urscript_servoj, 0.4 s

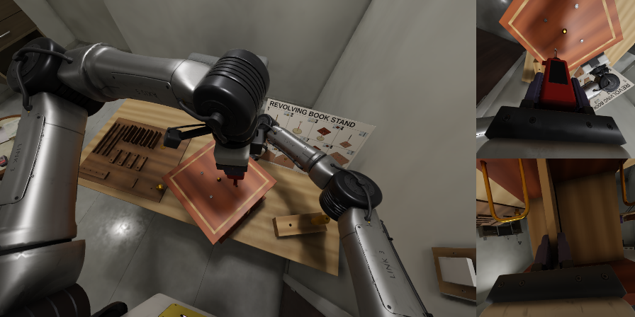R joints 70 0 -91 51 -51 89 -105, 481 98 188, -72 39 -57, -48 -88 0, 12. L joints 100 30 -78 123 -73 99 18, 369 71 451, 0 -1 -100, 98 20 0, 42. Torso joints 437. Base. Head 17 63. Camera 220 18 766, 43 13 -89, 30 -95 0
servoj([1.2285, 0.0000, -1.5915, 0.8949, -0.8844, 1.5559, -1.8383]) # right
rq_move(223) # right
servoj([1.7532, 0.5182, -1.3603, 2.1551, -1.2669, 1.7236, 0.3095]) # left
rq_move(141) # left
set_torso([0.437])
set_base([0.000, 0.000, 0.0000])
set_head([0.3021, 1.1007])

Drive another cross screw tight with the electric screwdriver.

servoj([1.2291, -0.0052, -1.5918, 0.8885, -0.8850, 1.5592, -1.8452]) # right
rq_move(230) # right
servoj([1.7670, 0.5153, -1.3692, 2.1515, -1.2578, 1.7241, 0.4090]) # left
rq_move(167) # left
